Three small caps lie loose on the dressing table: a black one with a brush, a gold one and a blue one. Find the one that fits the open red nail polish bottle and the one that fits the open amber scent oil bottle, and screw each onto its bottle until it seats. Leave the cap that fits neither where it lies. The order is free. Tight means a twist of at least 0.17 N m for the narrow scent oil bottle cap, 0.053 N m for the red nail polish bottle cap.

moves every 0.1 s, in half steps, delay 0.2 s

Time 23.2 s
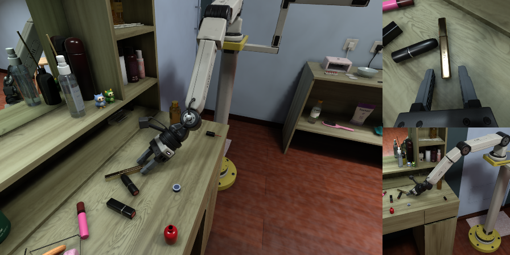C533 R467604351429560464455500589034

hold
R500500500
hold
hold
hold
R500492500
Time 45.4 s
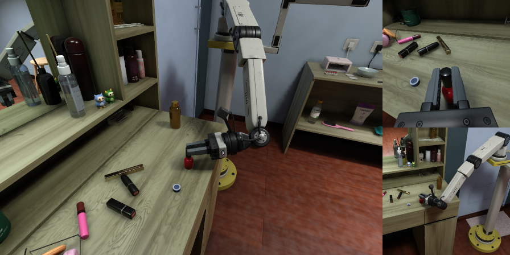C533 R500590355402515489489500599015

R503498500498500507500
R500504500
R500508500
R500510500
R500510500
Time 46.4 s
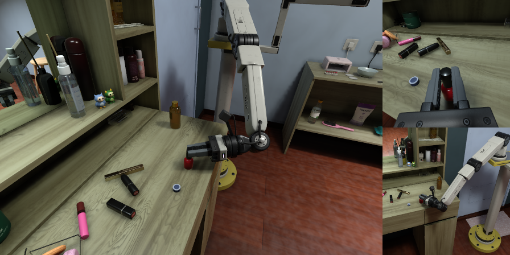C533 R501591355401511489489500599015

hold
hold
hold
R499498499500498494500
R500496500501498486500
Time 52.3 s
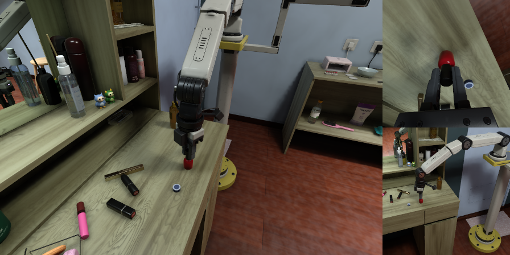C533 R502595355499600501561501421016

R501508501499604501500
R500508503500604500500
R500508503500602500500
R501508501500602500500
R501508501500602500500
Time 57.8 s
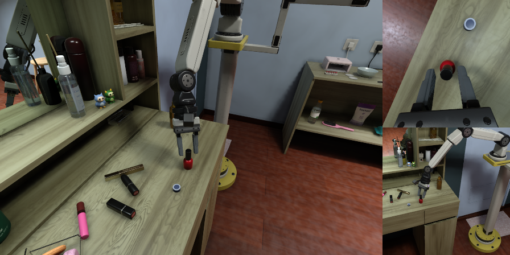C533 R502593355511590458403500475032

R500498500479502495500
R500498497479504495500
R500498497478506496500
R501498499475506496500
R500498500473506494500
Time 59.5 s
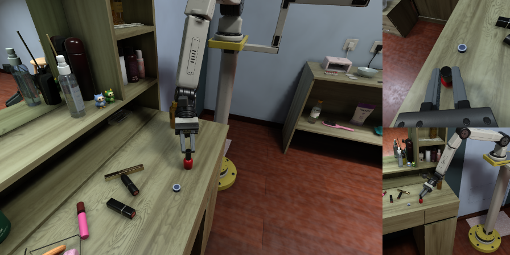C533 R502592355510547412401500489016

R496474469500504500500
R490474444500508500500
R487482420500514500500
R487496404500516500500
R485504403500516500500
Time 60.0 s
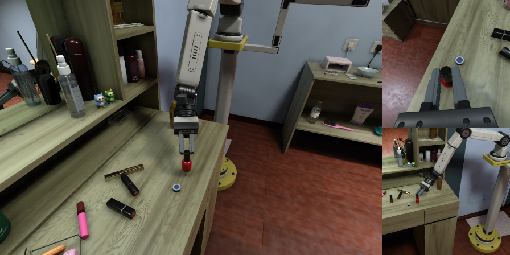C533 R500587346506547412400500494016

R486504407500516500500
R486504419499514501500
R488504427499512501500
R489512443500510500500
R494518457500508500500
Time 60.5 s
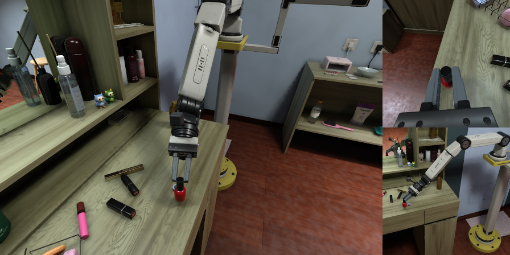C533 R497587325495546412400500506016

R496520471
R497516484500504500500
R498512491
R499506496
hold
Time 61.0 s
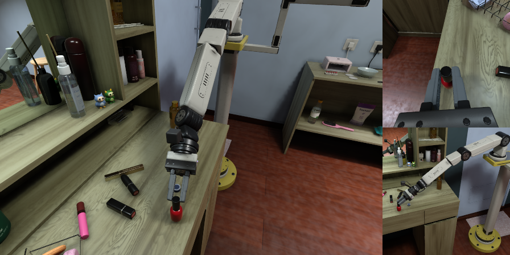C533 R496591315489547412401500512016

hold
hold
R500502500
R500502500500500500518
hold
hold
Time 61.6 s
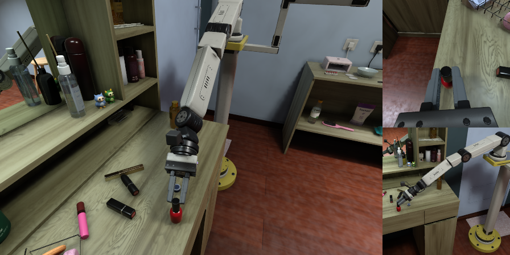C533 R496592314489546412401500513018

R499498499
R500498500
R500496503
R503494506500500500503
R502490511
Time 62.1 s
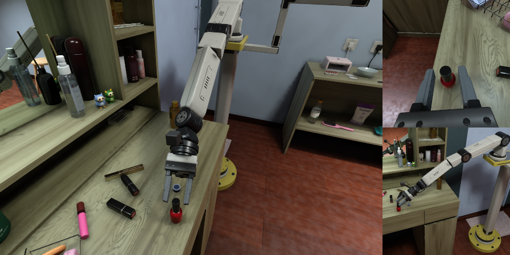C533 R496592314489546412401500513034

R503480519500498500504
R503472527
R502466536500496500507
R505458541500492500500
R507448547500488500509
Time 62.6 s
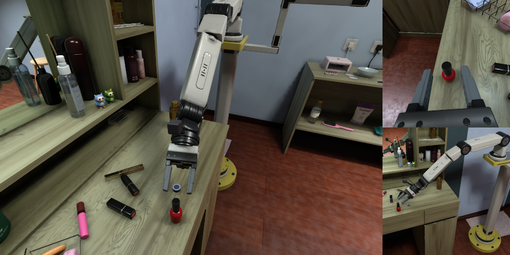C533 R496587319490546412401500512047

R510444550500484500500
R507448547500484500503
R505462536500486500500
R506476522
R502490509501496499500
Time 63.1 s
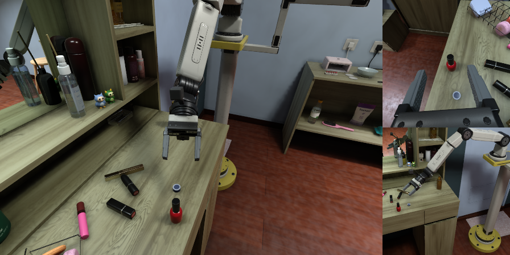C533 R498574331500546411400500500060

hold
hold
hold
R500500500
hold
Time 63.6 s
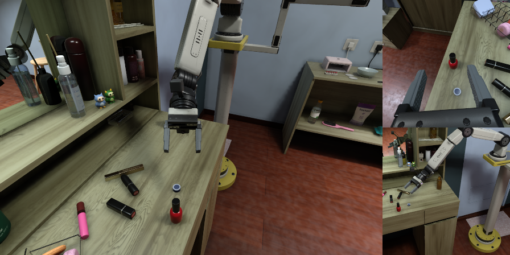C533 R498572333502546411400500498060

hold
hold
hold
hold
hold
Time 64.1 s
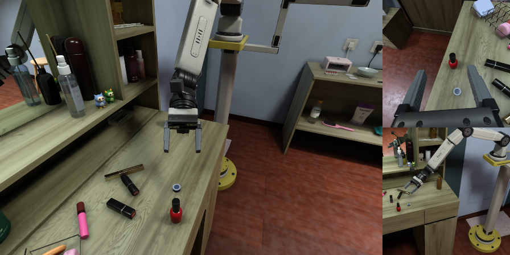C533 R498572333502546411400500498060

hold
hold
hold
hold
hold
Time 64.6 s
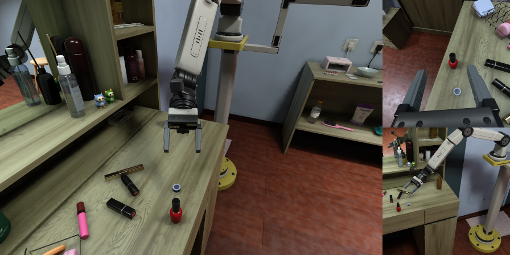C533 R498572333502546411400500498060

done
